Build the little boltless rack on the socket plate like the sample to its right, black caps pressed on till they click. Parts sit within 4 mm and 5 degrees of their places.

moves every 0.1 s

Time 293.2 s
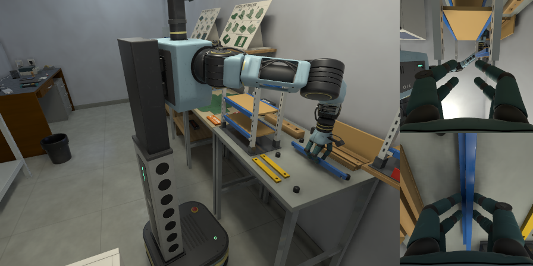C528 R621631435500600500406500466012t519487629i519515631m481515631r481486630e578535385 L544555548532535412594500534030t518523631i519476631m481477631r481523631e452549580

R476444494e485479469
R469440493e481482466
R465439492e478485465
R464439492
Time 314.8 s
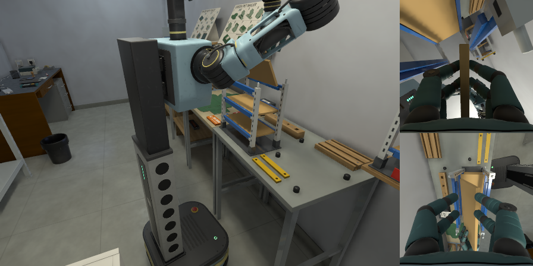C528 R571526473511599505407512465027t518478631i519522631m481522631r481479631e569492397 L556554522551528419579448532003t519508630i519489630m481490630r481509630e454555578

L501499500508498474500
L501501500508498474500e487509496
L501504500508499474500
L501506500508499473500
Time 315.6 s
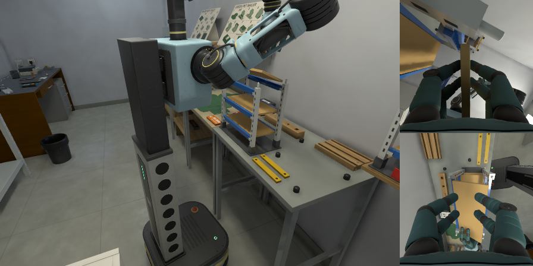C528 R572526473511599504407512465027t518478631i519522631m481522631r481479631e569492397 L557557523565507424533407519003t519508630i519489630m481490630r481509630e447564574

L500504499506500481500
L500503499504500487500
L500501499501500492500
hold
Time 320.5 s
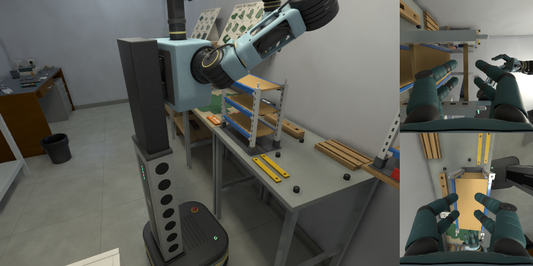C528 R571526473511599504407512465027t518478631i519522631m481522631r481479631e569493397 L549566538564501423498400497031t519523631i519477631m481477631r481523630e438570568

L486499521
L492499511
hold
hold
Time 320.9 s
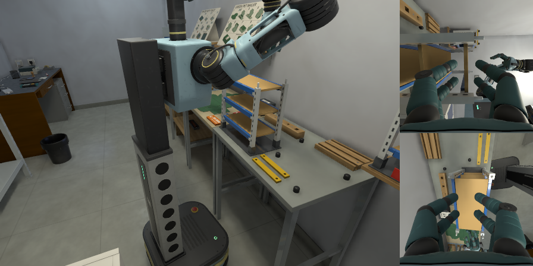C528 R571526473511599504407512465027t518478631i519522631m481522631r481479631e569493397 L545565544564501423498400497031t519523631i519477631m481477631r481523630e435568569

hold
L499499499
R499494499e500494500 L499494499e501494500
R499486499e500485500 L499486499e501486500
R500478498e500477500 L499478499e501478500
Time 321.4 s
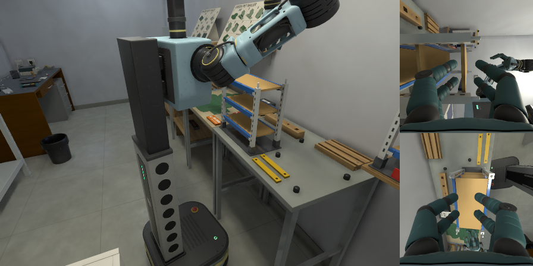C528 R571523473511599504407512465027t518478631i519522631m481522631r481479631e568491397 L545563544564501423498400497031t519523631i519477631m481477631r481523630e435566569

R499474498e500474500 L499474499e501475500
R499476498e501476500 L499476499e501477500
R499484499e501484501 L499484499e501484500
Le501492500
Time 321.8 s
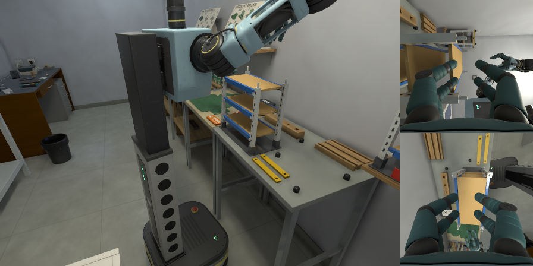C528 R571517473511599504407512465027t518478631i519522631m481522631r481479631e569483397 L545556544564501423498400497031t519523631i519477631m481477631r481523630e435559569

hold
hold
hold
R500508493t500497501i500503500m500503500r500496501
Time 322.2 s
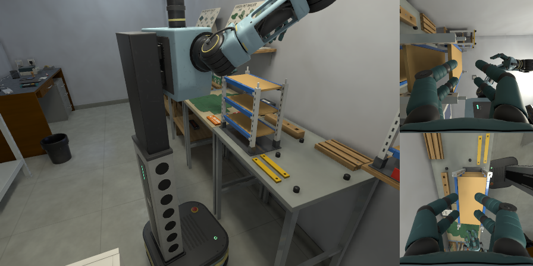C528 R571516473511599504407512465027t518478631i519522631m481522631r481478631e569482397 L545556544564501423498400497031t519523631i519477631m481477631r481523630e435558569

R500519487500500501500
R502534478t500497500
R503546471499500502500m500501500 L500499498
R503555468
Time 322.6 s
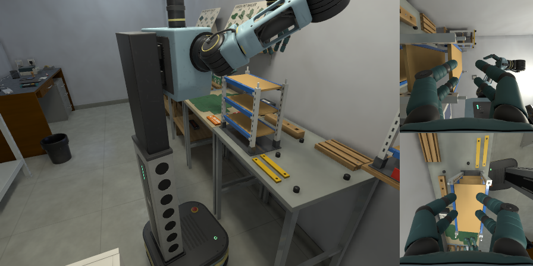C528 R572528466510599504407511465033t518475631i519525631m481525631r481475631e570488390 L545556544564501423498400497031t519523631i519477631m481477631r481523630e435558569

R502560467499500502500
R502563469499500502500e499531466
R502565471499500502500
R501566474499500502500
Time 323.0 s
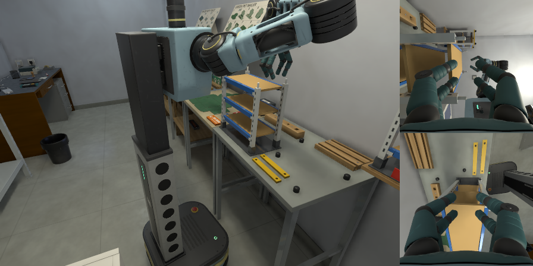C528 R574550456508600503407508465034t518475631i519525631m481525631r481475631e570499379 L545556544564501423498400497031t519523631i519477631m481477631r481523630e435558569

R500567476499500502500
R500567479499500502500
R500568481499500502500
R500568483499500502500
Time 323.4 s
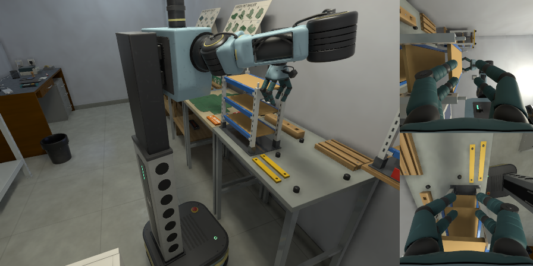C528 R574573449505600502406505465034t518475631i519525631m481525631r481475631e570510373 L545556544564501423498400497031t519523631i519477631m481477631r481523630e435558569

R500569483500500502500e498521493
R501569483500500502500e499521496
R501568484e500523497
R501568483499500501500e502524499
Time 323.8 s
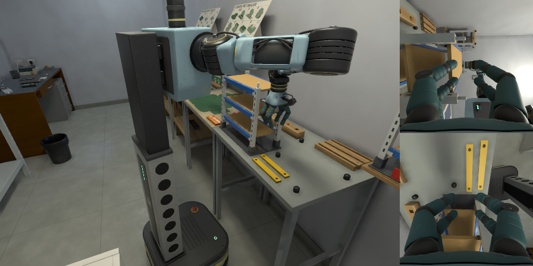C528 R574596444502600501406503465034t518475631i519525631m481525631r481475631e569517371 L545556544564501423498400497031t519523631i519477631m481477631r481523630e435558569

R501568484499500501500e502526502 Le502501500
R501567484499500501500
R501564485500500501500
R500552488500500501500e503520506
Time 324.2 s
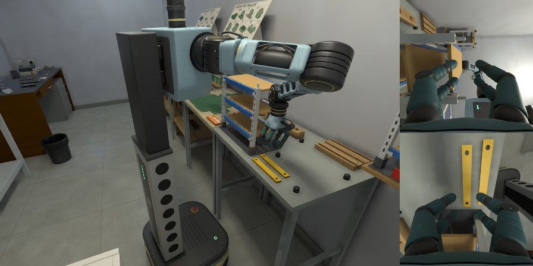C528 R575616440500600500406500465034t518475631i519525631m481525631r481475631e570525372 L545556544564501423498400497031t519523631i519477631m481477631r481523630e435558569

R500539490
R500523494
hold
hold
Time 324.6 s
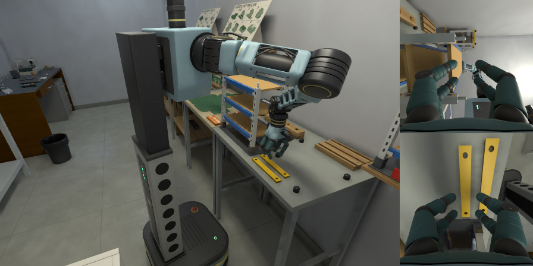C528 R575627437500600500406500465034t518475631i519525631m481525631r481475631e571529373 L545556544564501423498400497031t519523631i519477631m481477631r481523630e435558569

hold
hold
R500506501
R501513501
R501520501
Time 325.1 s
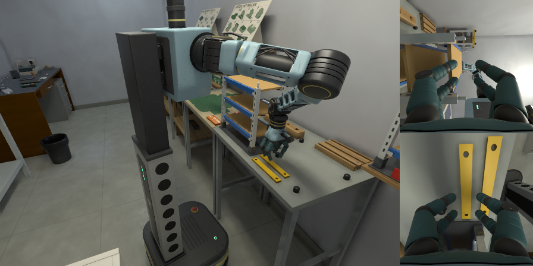C528 R575629437500600500406500465034t518475631i519525631m481525631r481475631e572530374 L545556544564501423498400497031t519523631i519477631m481477631r481523630e435558569

R501522501
R500521500
R499518500
R499515500
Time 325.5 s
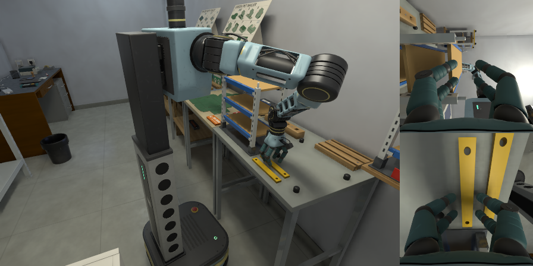C528 R576636438500600500406500465034t518475631i519525631m481525631r481475631e573533378 L545556544564501423498400497031t519523631i519477631m481477631r481523630e435558569

R499513500
hold
R499504499
hold
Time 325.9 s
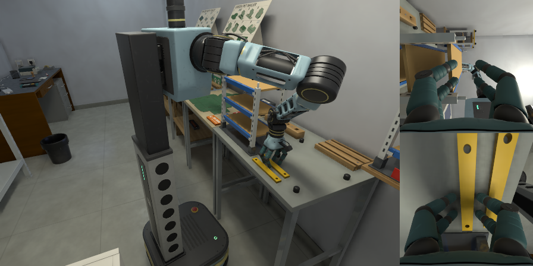C528 R575638438500600500406500465033t518475631i519525631m481525631r481475631e574534379 L545555544564501423498400497031t519523631i519477631m481477631r481523630e435558569

hold
Rt500505500i500495500m500494500r500506500
Rt500503500i500497499m500496499r500504499
Rt500508498i500487496m500487496r500514496
Rt500513495i500478492m500478492r500524491
